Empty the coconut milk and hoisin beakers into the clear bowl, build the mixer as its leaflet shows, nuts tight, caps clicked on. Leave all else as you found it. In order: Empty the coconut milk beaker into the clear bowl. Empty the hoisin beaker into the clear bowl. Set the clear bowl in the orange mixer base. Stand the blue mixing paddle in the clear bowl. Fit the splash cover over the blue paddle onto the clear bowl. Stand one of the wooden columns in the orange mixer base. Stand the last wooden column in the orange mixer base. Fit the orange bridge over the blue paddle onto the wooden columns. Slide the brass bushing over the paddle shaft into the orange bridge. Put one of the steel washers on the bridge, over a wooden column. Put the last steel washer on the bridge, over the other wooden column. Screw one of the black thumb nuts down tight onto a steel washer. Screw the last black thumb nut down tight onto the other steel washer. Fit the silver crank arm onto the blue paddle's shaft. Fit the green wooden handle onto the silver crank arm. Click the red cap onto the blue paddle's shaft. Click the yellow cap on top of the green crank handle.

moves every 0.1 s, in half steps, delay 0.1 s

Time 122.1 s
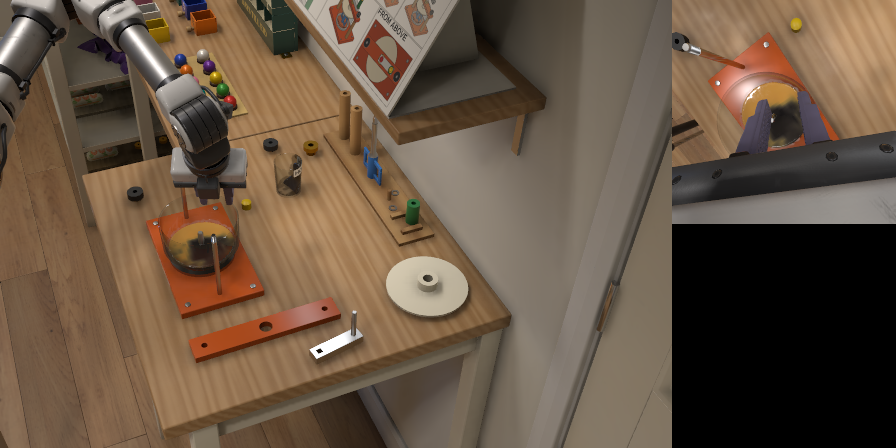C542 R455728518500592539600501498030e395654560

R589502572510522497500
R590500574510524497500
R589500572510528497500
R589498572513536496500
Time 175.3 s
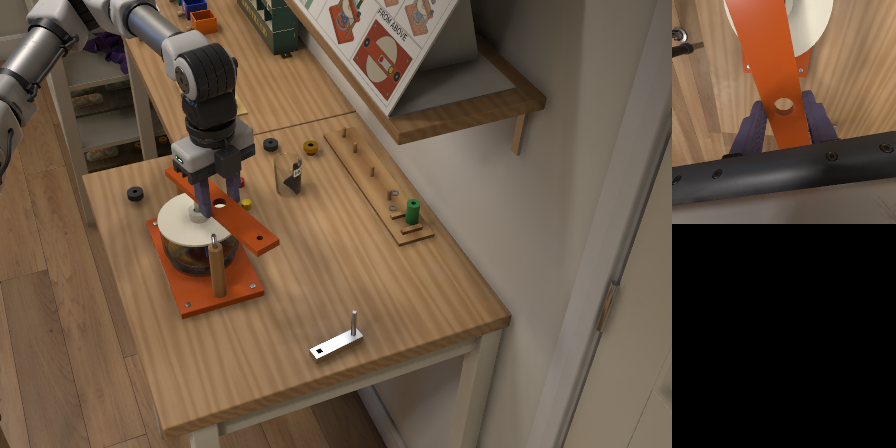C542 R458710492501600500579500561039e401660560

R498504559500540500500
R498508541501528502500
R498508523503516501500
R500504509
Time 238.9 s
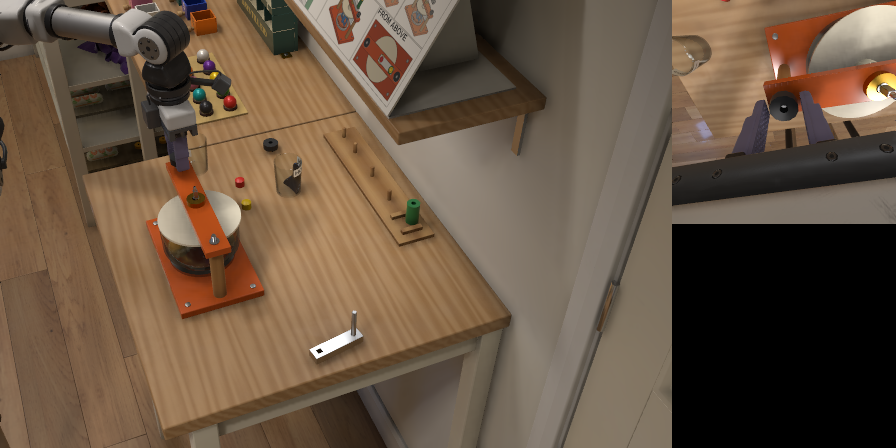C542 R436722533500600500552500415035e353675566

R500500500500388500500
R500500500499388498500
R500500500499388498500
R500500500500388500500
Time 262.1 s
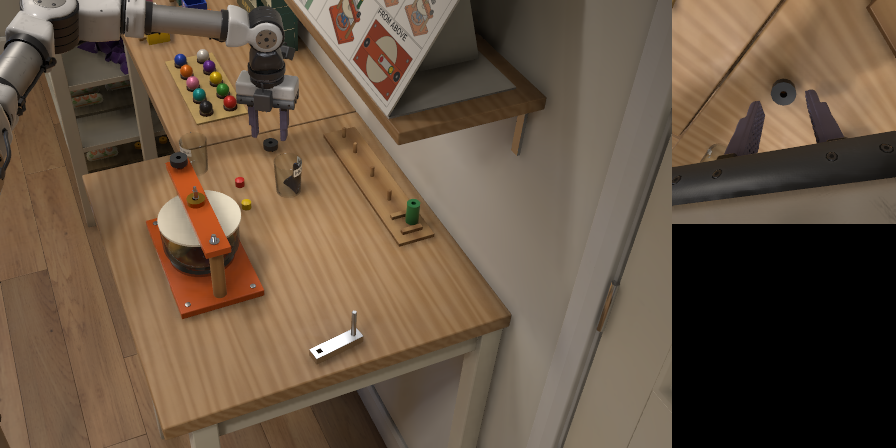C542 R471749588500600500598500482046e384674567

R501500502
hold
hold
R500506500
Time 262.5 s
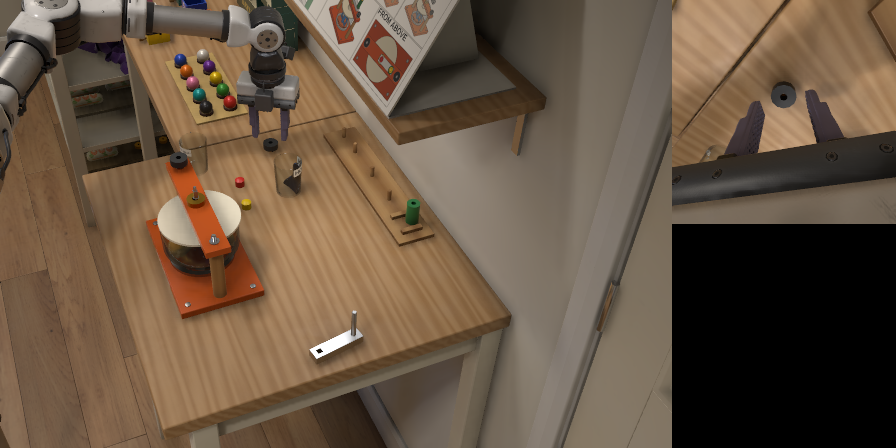C542 R471749588500600500598500483046e384674567

R500512500
R498522501
R498528501
R500524500
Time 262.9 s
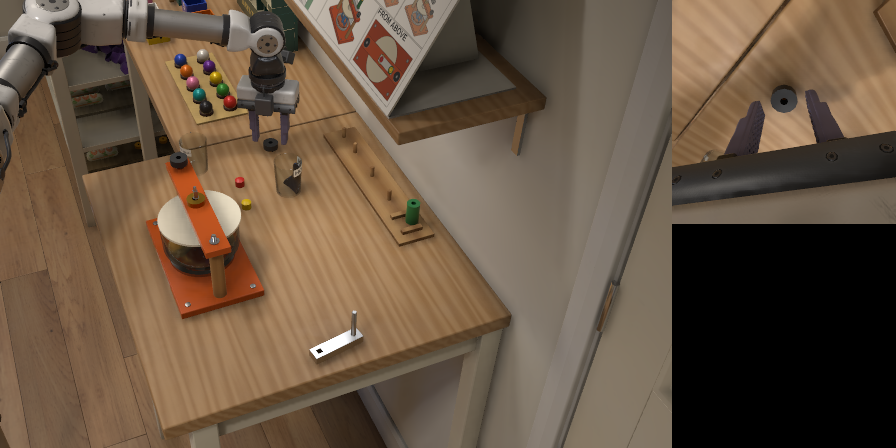C542 R471752588500600500598500483046e384676567

R502516499500500500460
R500508500502500499460
R500504500502500499460
hold
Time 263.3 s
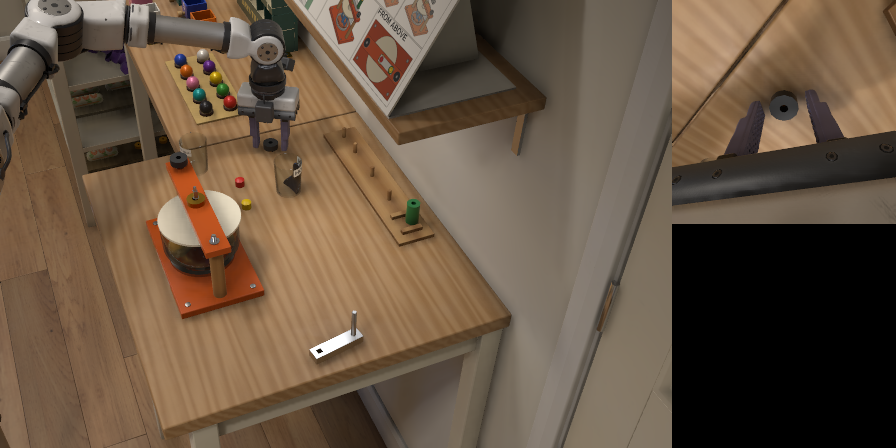C542 R471755588500600500598500483046e385678567

hold
R500500500498500501469
hold
hold
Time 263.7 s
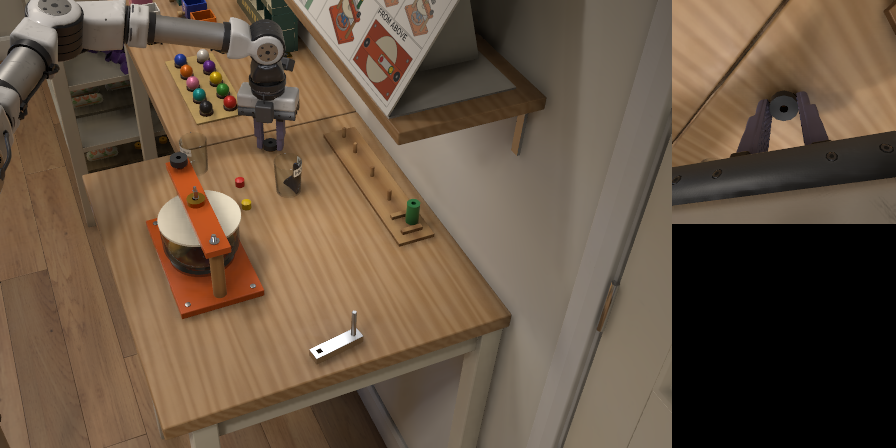C542 R471756588500600500598500483029e385678567

hold
R499490498502498499500
R498478492500492500500
R496466473500476500500
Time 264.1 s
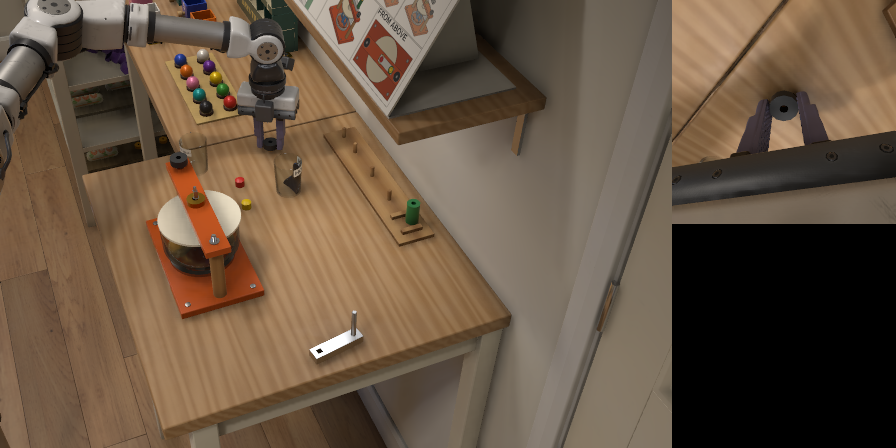C542 R471754588500600500599500484029e385677567

R494462452500458500500
R491456431500438500500
R490454416497424499500
R487452410497416499500
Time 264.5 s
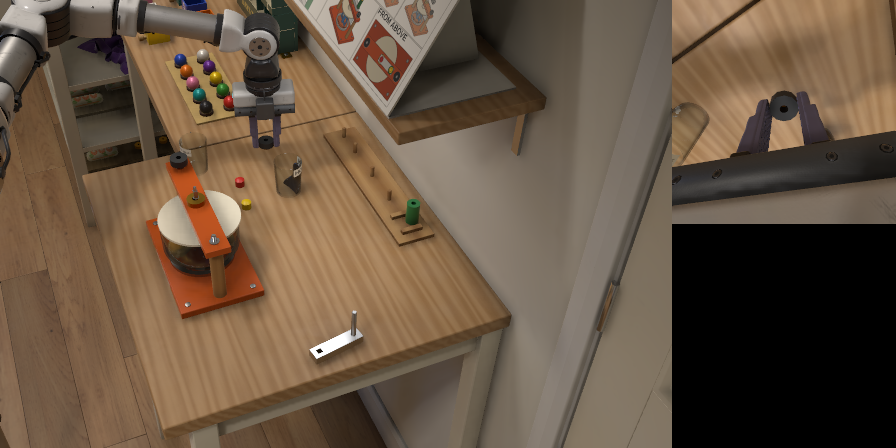C542 R469746576500600500598500519029e381671567

R486450409498414501500
R487450406498414501500
R487450406498416501500
R486450407498416501500e494456487
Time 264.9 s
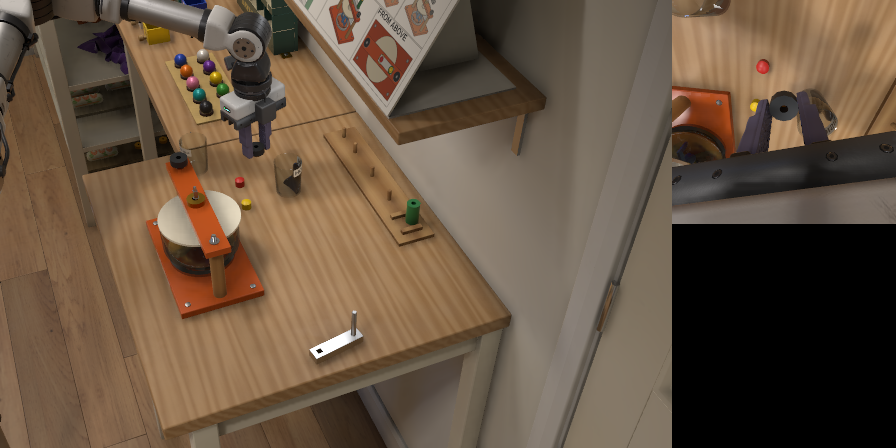C542 R466735557500600500569500573029e377660565

R485450405498414501500e494474492
R485452405498414501500e497496499
R485452405498414501500e502496499
R487456404498414501500e511498499
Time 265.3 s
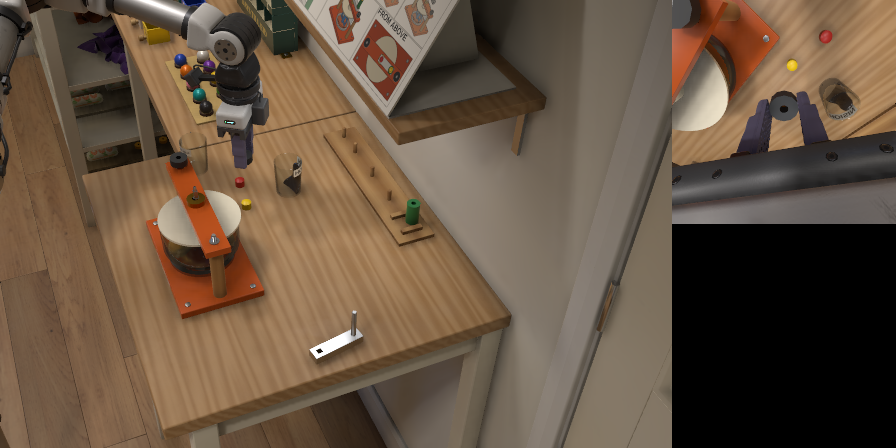C542 R462725537500600500514500599029e376654563

R486462402500416500500e518502500
R486470402500416500500e526500498
R487476401498414501500e536498496
R489484401498414501500e546496493
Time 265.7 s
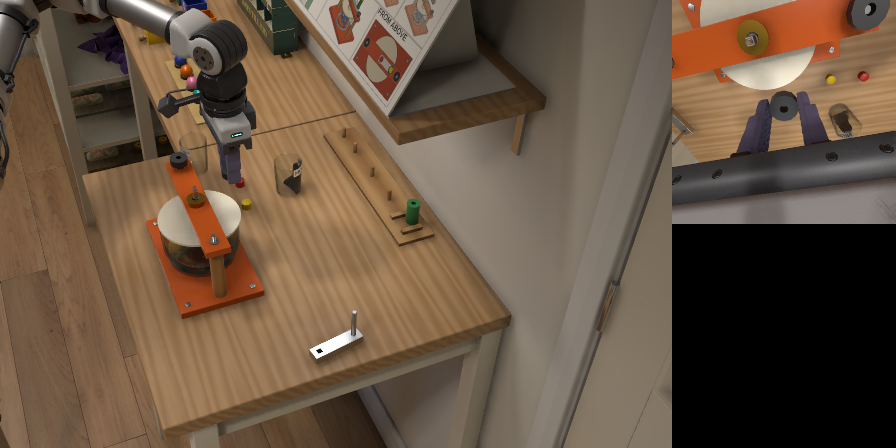C542 R459717517501600500454500589029e380653563

R488492399498414501500e555506495
R489496401500416500500e559496489
R489498405500420500500e566502485
R491500418500432500500e559498484
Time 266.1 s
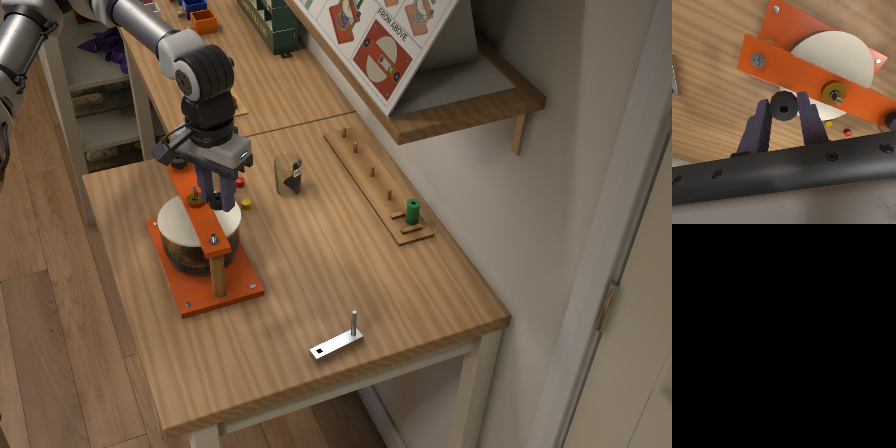C542 R456715496501600501411500546029e391652561

R493500435498446501500
R495504458498464501500
R498506479499480498500
R500504491
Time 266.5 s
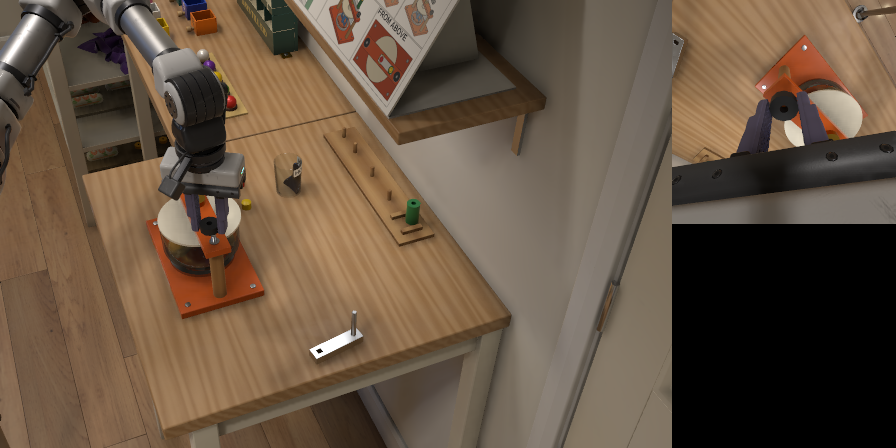C542 R454716484500600500401500513029e401650557

R501502497500498500500
hold
hold
R500502509
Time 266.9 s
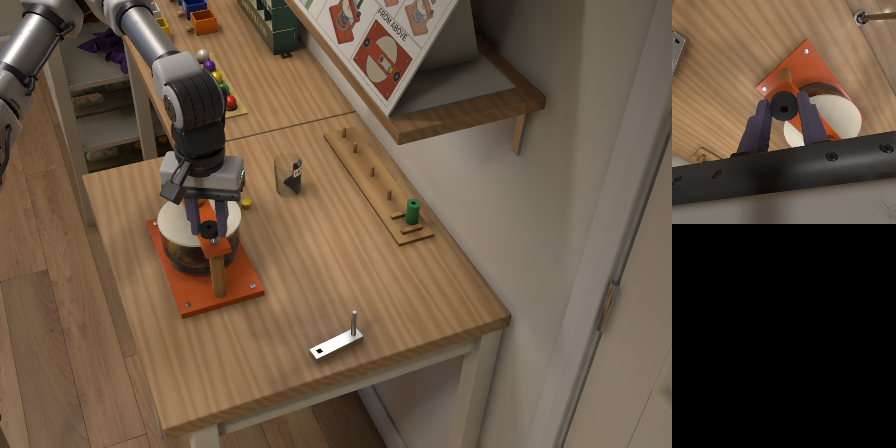C542 R455716484500600500401500512029e401649556

R502504517
R503506519
R503506514
R502508508
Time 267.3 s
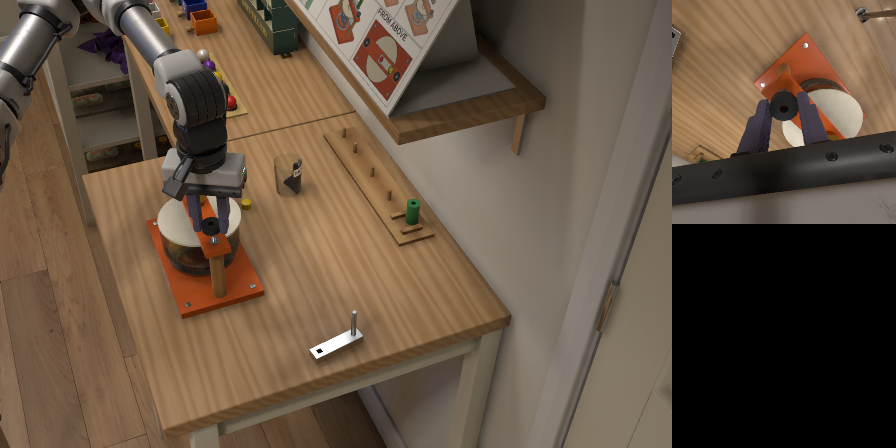C542 R455717487500600500401500512029e400650557

R502510504
R500514500
R500514500
R500514500
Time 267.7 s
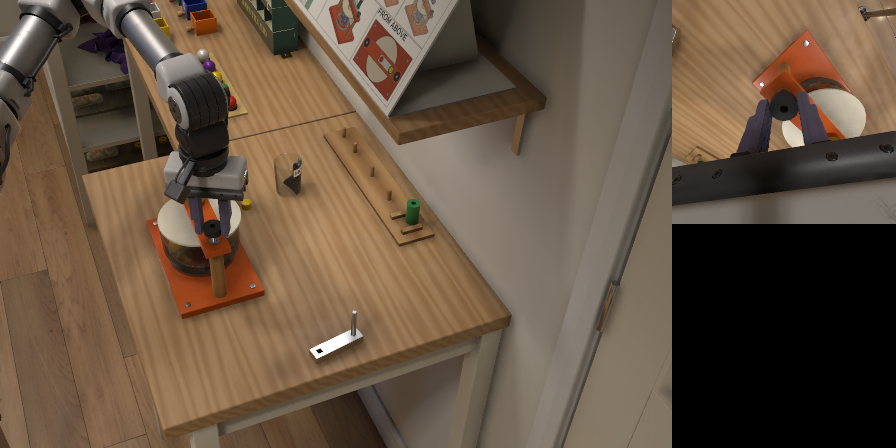C542 R455720487500600500401500512029e399651558

R500512500
hold
hold
R501504502500530500500
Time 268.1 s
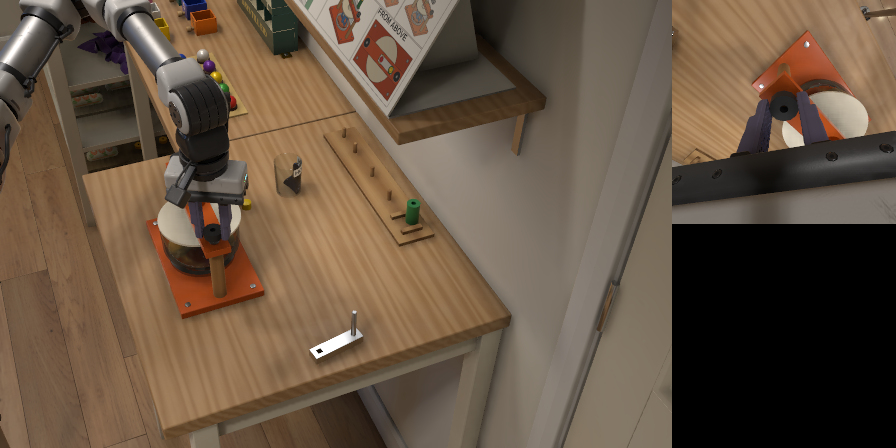C542 R455721487500600500401500512029e400652558

R501504502500562500500
R501504502500588500500e509538509
R501504502500604500500
R501504502500614500500
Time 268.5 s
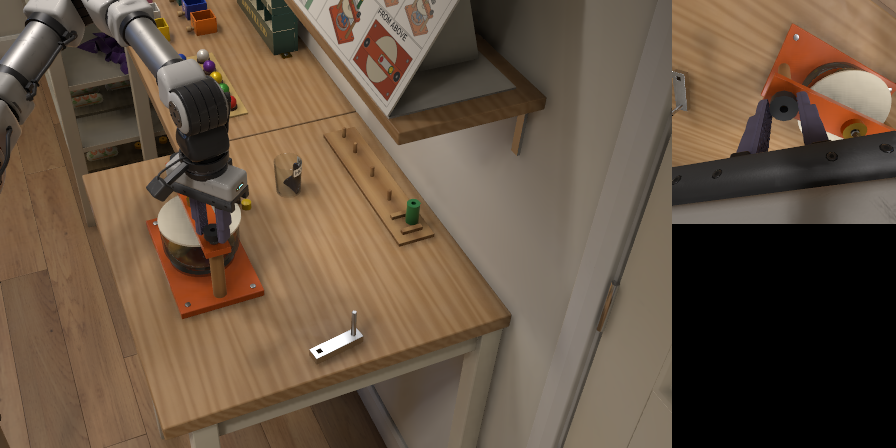C542 R455721487500600500417500556029e401656559

R501504502503616501500
R501504502503616501500
R499504503500616500500e507544505
R499504503501614502500
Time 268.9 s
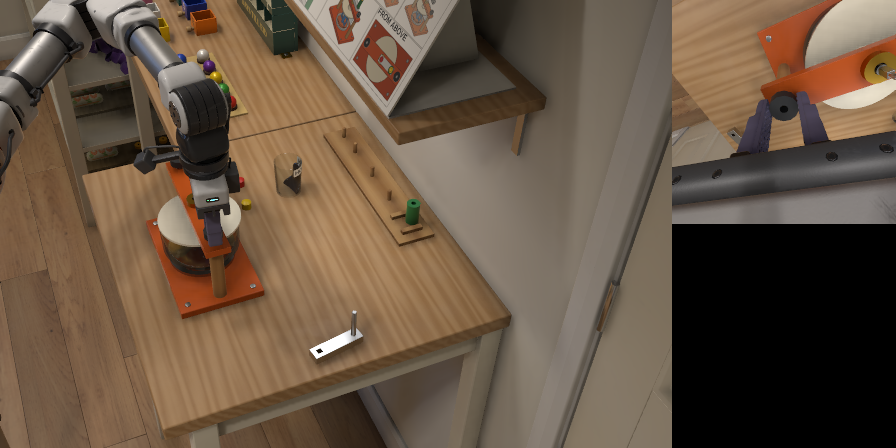C542 R455721487501600500485500599029e403663561

R499504503501614502500
R499504503501616502500
R499504503501616502500
R499504503501616502500
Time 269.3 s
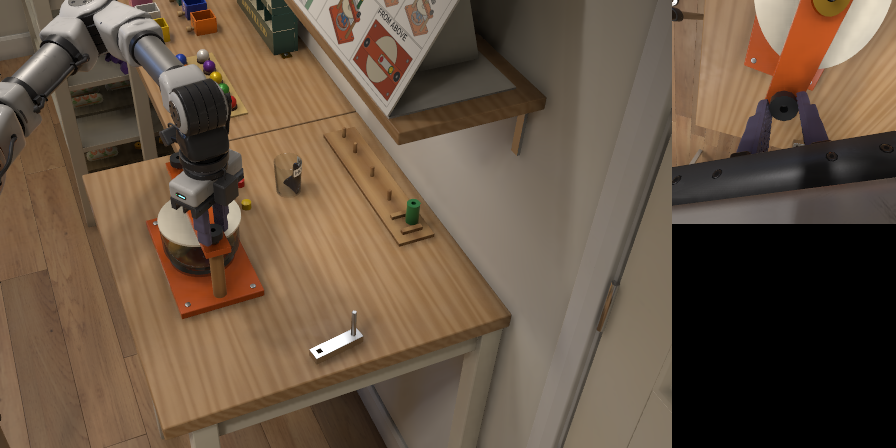C542 R455721487501600500563500578029e404671561

R499504503500614500500
R499502503500614500500e499496498
R499502503503616501500
R499502503503616501500
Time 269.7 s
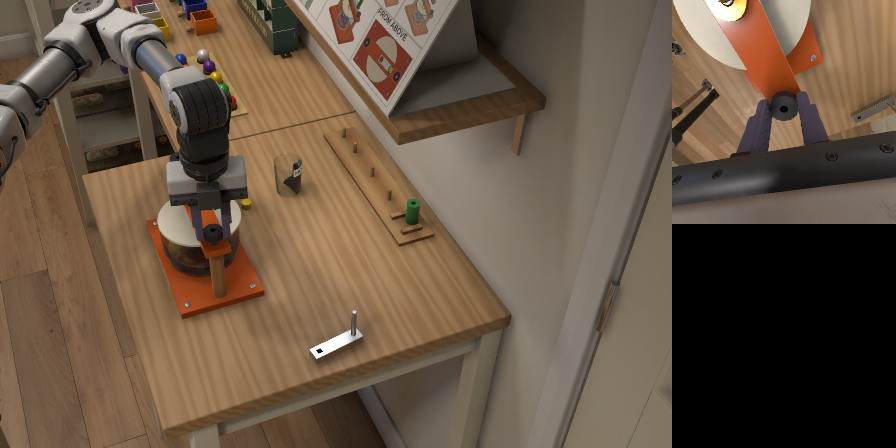C542 R455721487501600500600499506029e405675562

R499502503503616501500e502500499
R499502503500614500500e494488501
R499502503501614502500
R499502503503616501500
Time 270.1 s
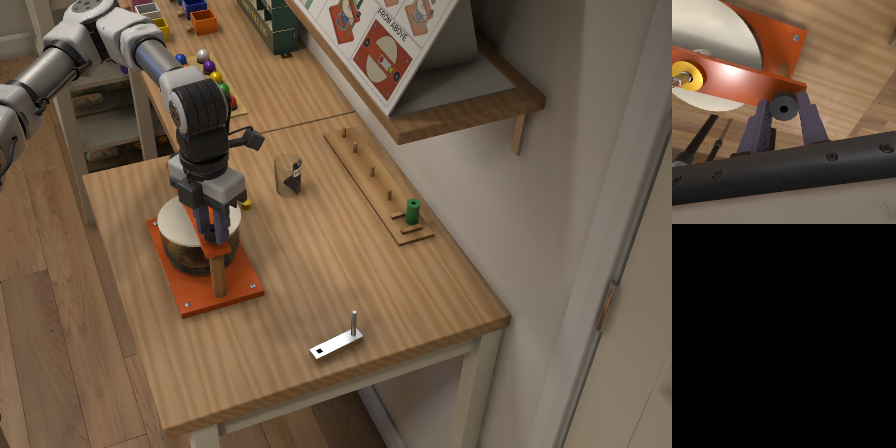C542 R455721487501600500572499431029e405674561

R499502503501616502500e498492501
R499502503501616502500e497482499
R499502503502614499500
R499502503502608499500
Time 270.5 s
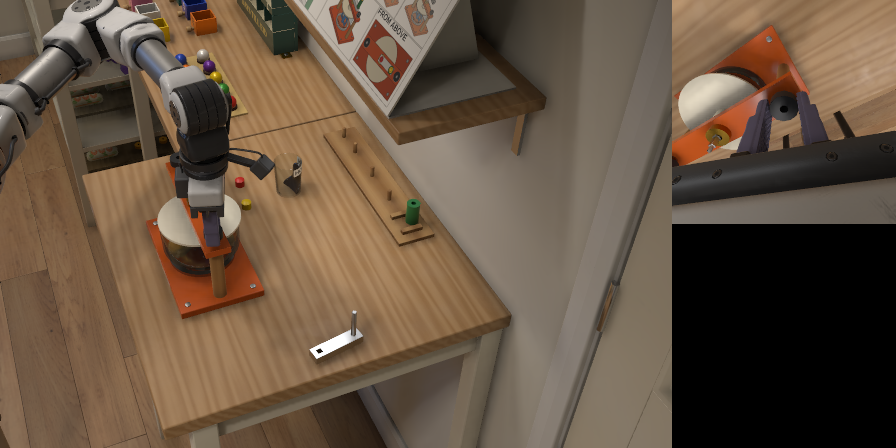C542 R455721487500600500497500400029e405674561

R499502503503596501510
R499502503503570501506
R499502503501540502500
R499502503500518500500
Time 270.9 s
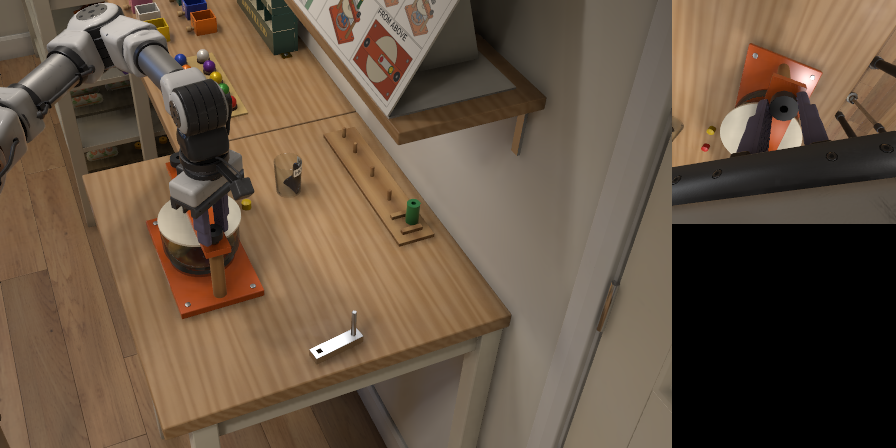C542 R455721487500600500442500419030e406678561

R500502500502506499500
hold
hold
hold
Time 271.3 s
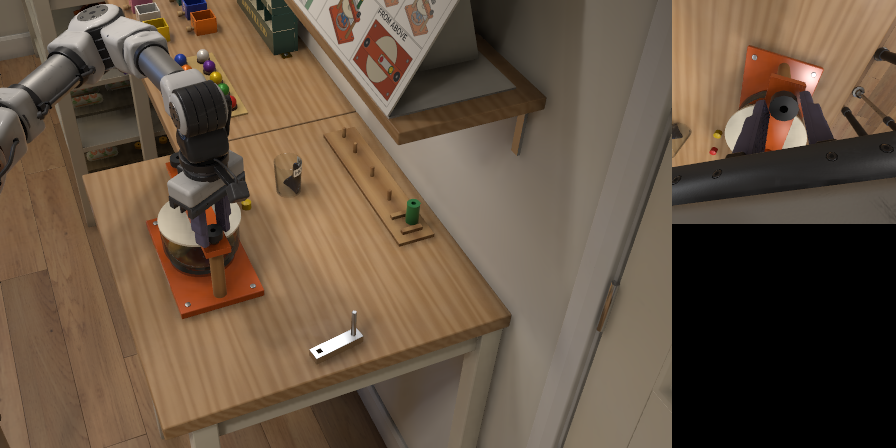C542 R455722487500600501438501422035e406678561

hold
R500498500500472500500
R500498500500440500500
R500500500500412500500
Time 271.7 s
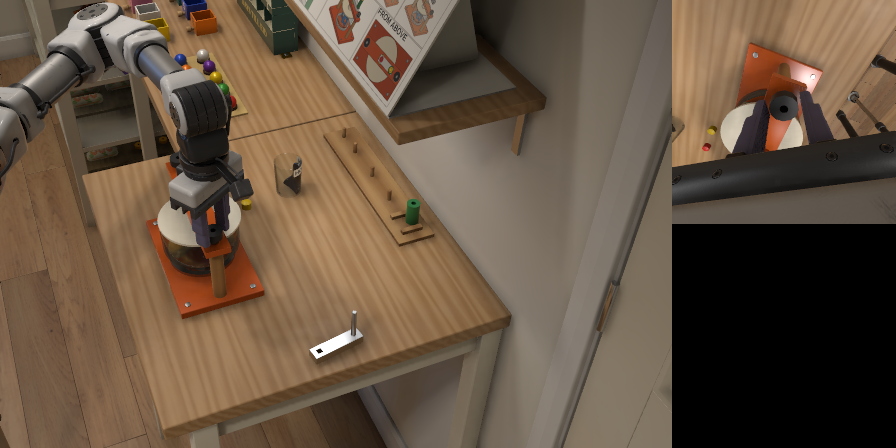C542 R455721487500600501449501414035e406678561

R500500500500398500500
R500500500499392498500
R500500500499390498500
R500500500499390498500
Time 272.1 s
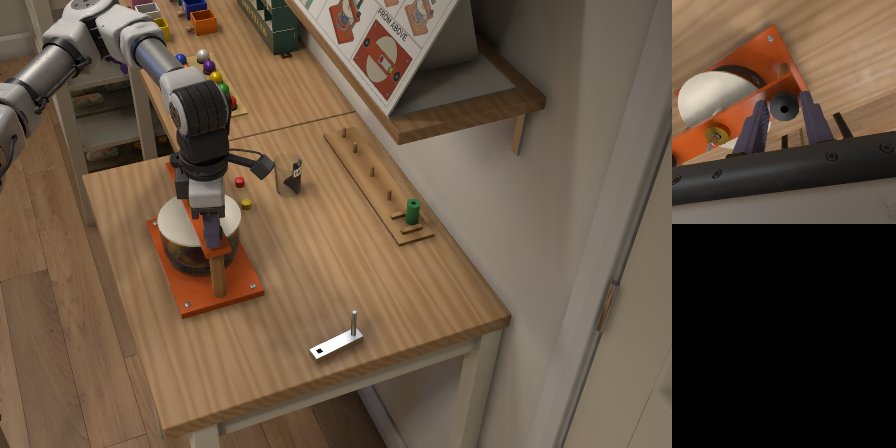C542 R455721487501600501520500402035e405673561

R500500500500390500500
R500500500500390500500
R500498500499390498500
R500498500499390498500
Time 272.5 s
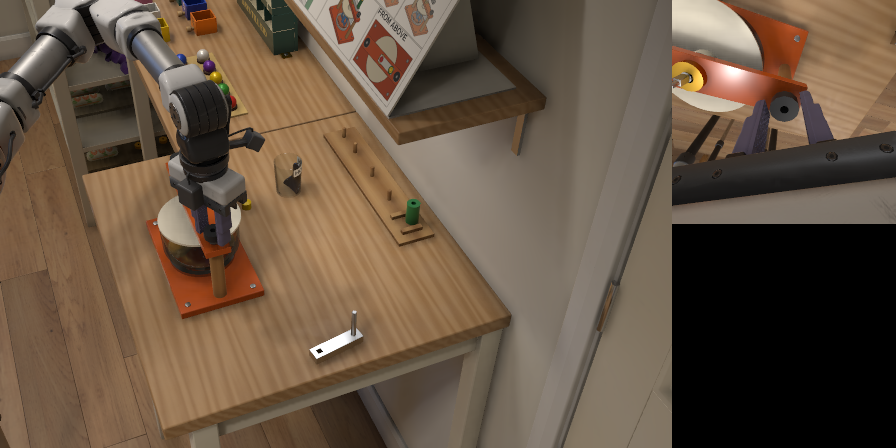C542 R455721487500600501584500446035e403666561

R500500500497388499500
R501500502498388501500
R500500500500390500500
R502498499500390500500
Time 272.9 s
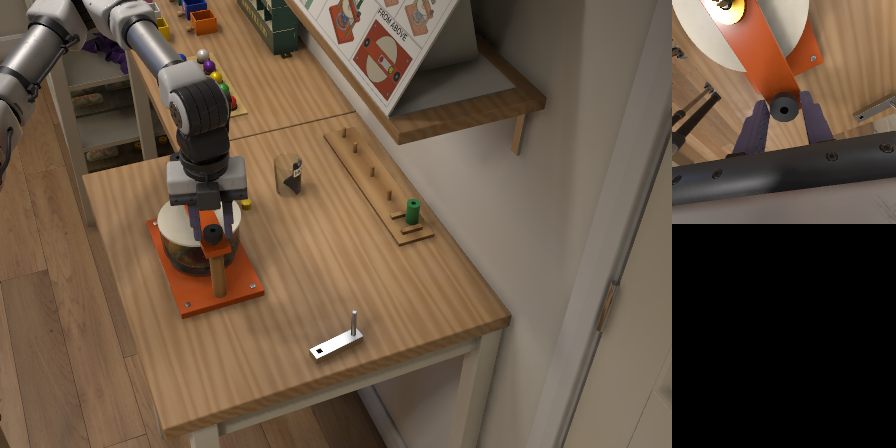C542 R455721487500600500597500524035e401659560

R500500500499390498500e494476492
R500500500499390498500e498504501
R500500500499390498500
R500500500500390500500e502500499
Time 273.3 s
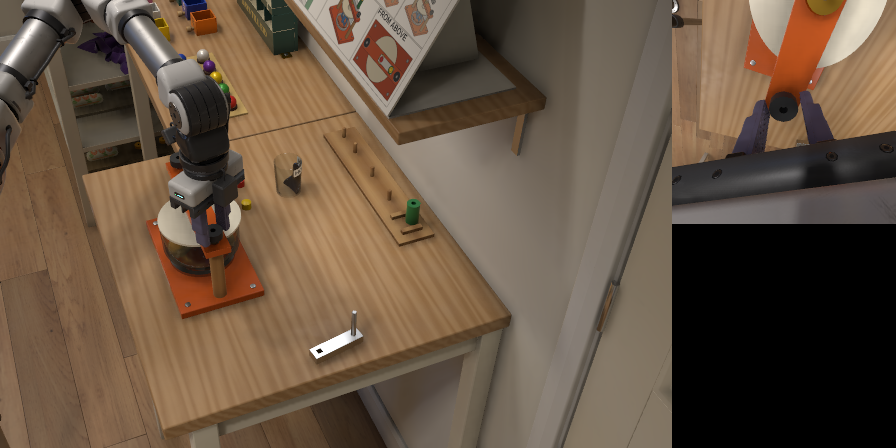C542 R455721487500600500550500586035e400654559

R500500500500390500500e503506501
R500500500500390500500
R500500500500390500500e502500499
R500498500500390500500e501504502
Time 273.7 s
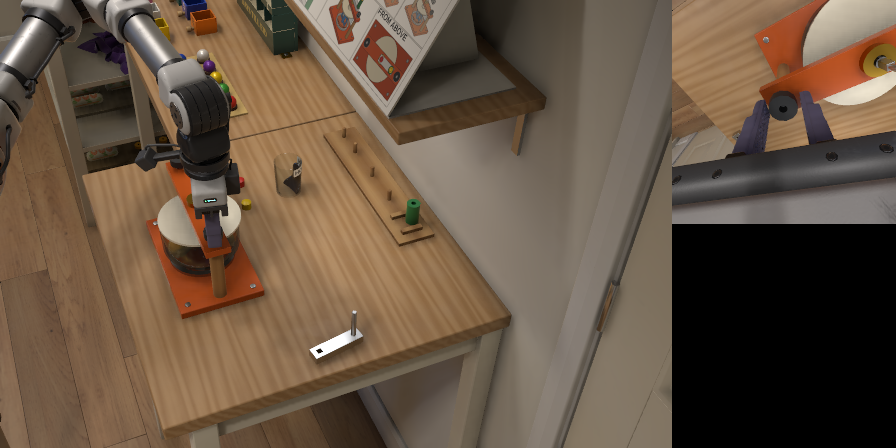C542 R455721487500600500473500596035e400653558

R500500500499390498500e501510502
R500500500499388498500e500504500
R500500500500390500500
R500500500500396500500e500488496
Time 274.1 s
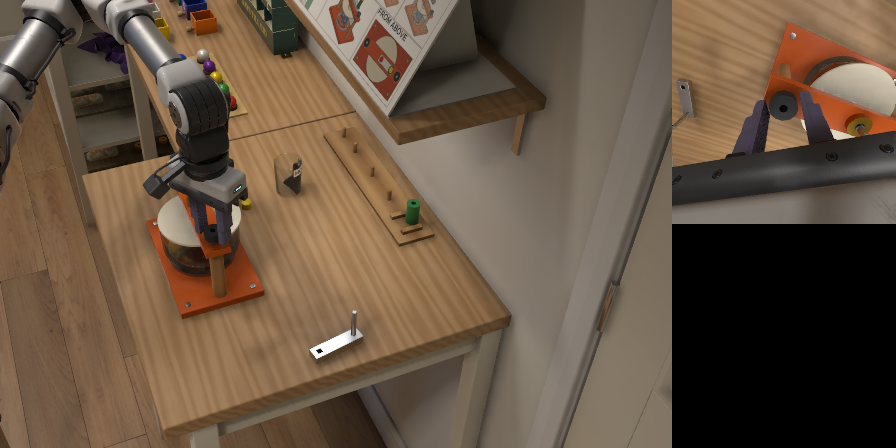C542 R455721487501600500412501547035e400654559

R500500500500408500483e502510504
R500500500500434500500
R500500500500466500500
R500500500500512500500
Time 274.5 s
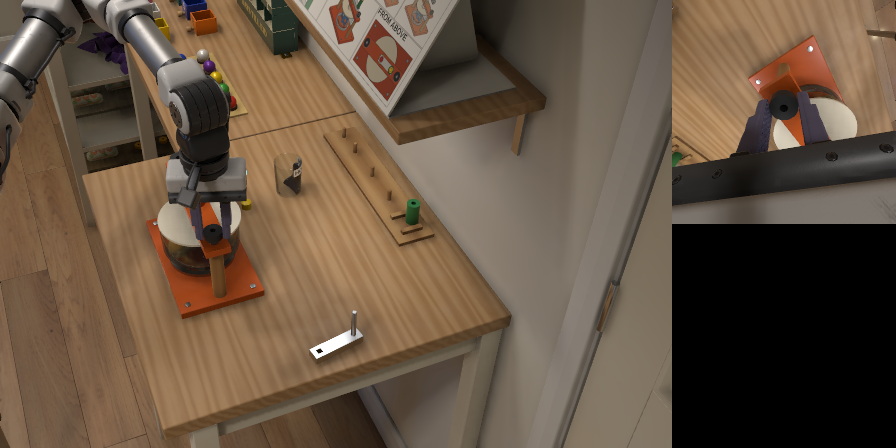C542 R455721487500600500400500491029e400654558

R500500500500554500500
R500500500500586500500e508534507
R500500500500604500500
R500500500500610500500
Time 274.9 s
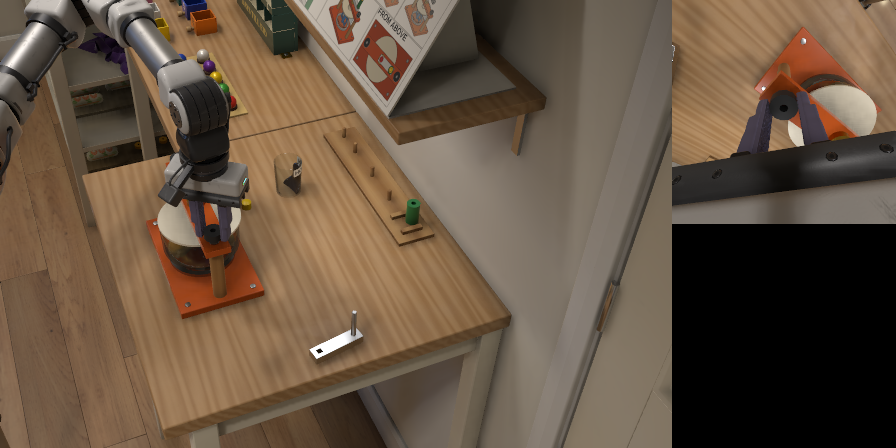C542 R455721487500600500406500534029e401657559

R500500500501612502500
R498500501501612502500
R498500501500612500500e509540505
R498500501501612502500
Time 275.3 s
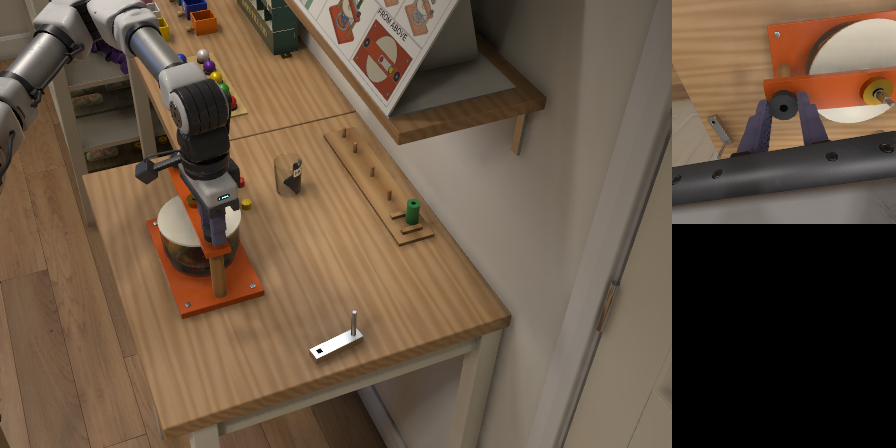C542 R455721487501600500460500591028e403664561

R498500501501612502500
R498500501500612500500
R498500501501612502500
R498500501501612502500
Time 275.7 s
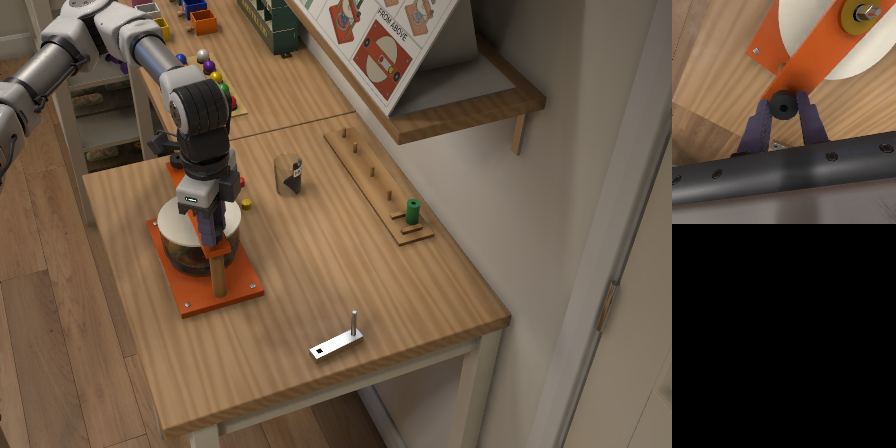C542 R455721487501600500539500592028e404671561

R499500503500612500500e500508500
R499500503500612500500e497492499
R499500503502612499500
R499500503503612501500
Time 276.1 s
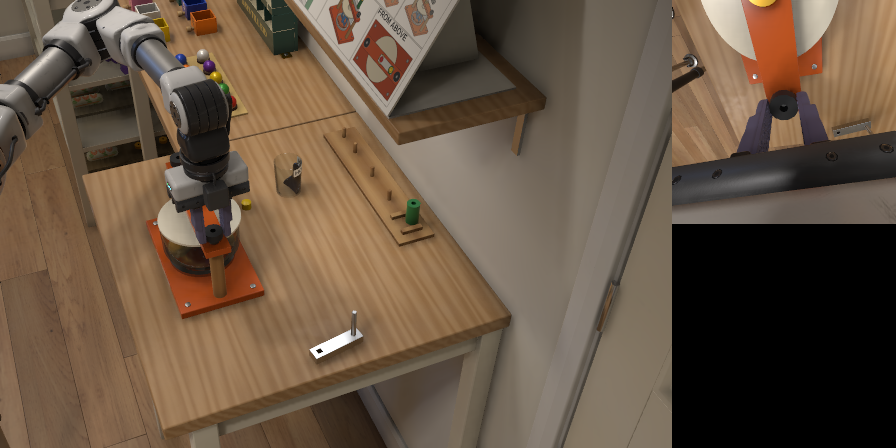C542 R455721487500600500594500535028e405674561

R499500503503612501500e500492500
R499500503500610500500e494486501
R499500503500610500500
R499500503501612502500e501508502
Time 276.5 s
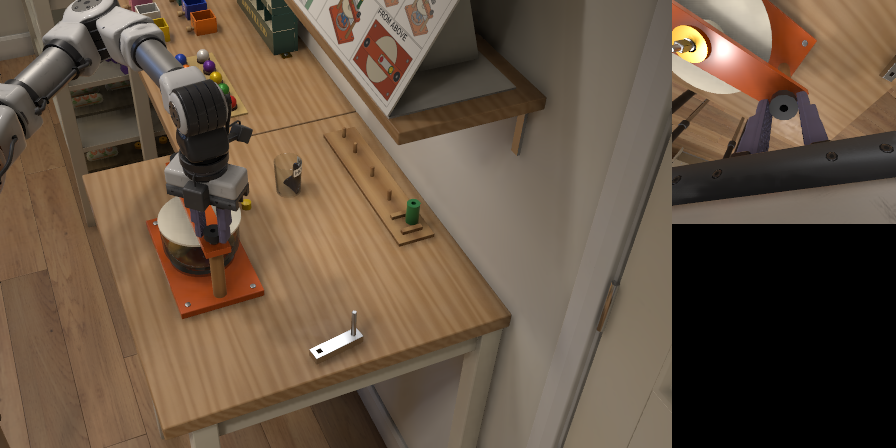C542 R455721487501600500590499456028e405674561

R499500503503612501500e498488501
R501500502502612499500
R501500502501612502500
R501500502501612502500e500494500
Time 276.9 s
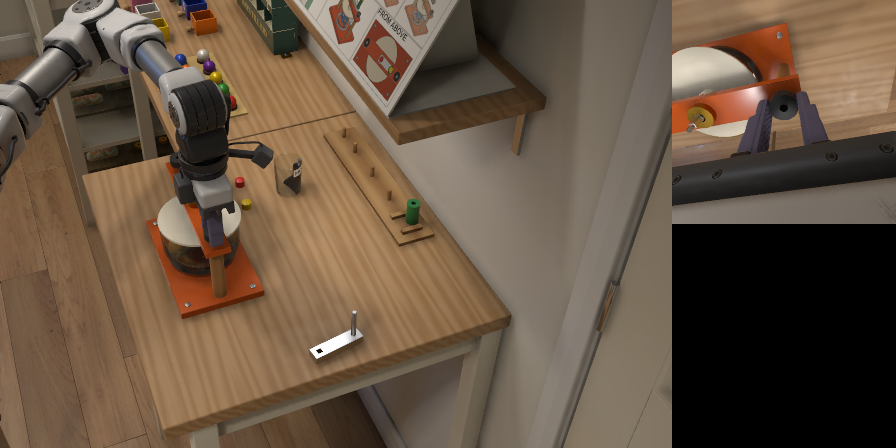C542 R455721487501600500529500404028e405674561

R501500502500610500500e494482501
R501500502502604499500
R501500502502594499510
R501500502500568500506
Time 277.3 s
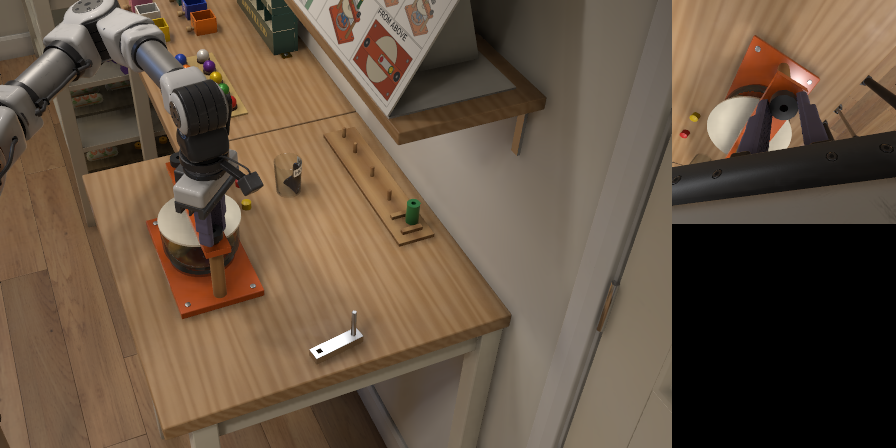C542 R455721487500600500454500411028e405674561

R501500502500540500500
hold
R500500500502504499500
hold
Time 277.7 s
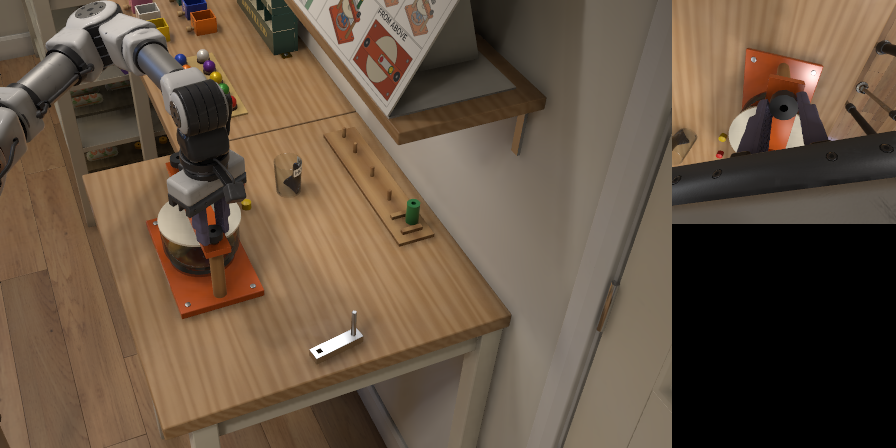C542 R455721487500600500433500426028e406677561

R500500500500500500500
hold
hold
R500500500500470500500
